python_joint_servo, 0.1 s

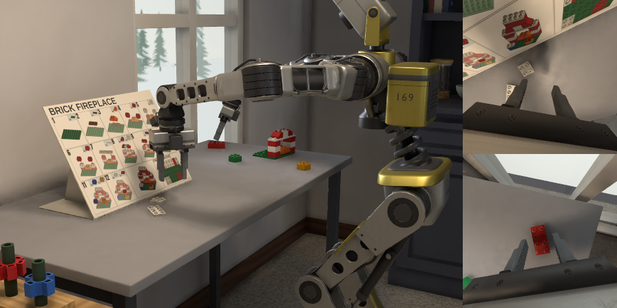R joints 88 20 -108 41 -73 54 -7, 677 -196 48, 34 17 -93, 43 -90 0, 50. L joints 101 72 -112 87 -86 79 -25, 440 450 73, 0 0 -100, -63 -78 0, 50. Torso joints 308. Base. Camera -439 1731 479, 47 -86 -22, -88 -48 0
right.servo_j([1.534, 0.348, -1.893, 0.710, -1.282, 0.945, -0.130])
right.gripper.move(0.050)
left.servo_j([1.764, 1.249, -1.957, 1.512, -1.496, 1.372, -0.433])
left.gripper.move(0.050)
torso.move(0.308)
base.move(0.000, 0.000, 0.000)

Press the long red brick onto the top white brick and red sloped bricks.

right.servo_j([1.501, 0.334, -1.891, 0.685, -1.284, 0.921, -0.142])
left.servo_j([1.765, 1.249, -1.957, 1.513, -1.496, 1.372, -0.433])
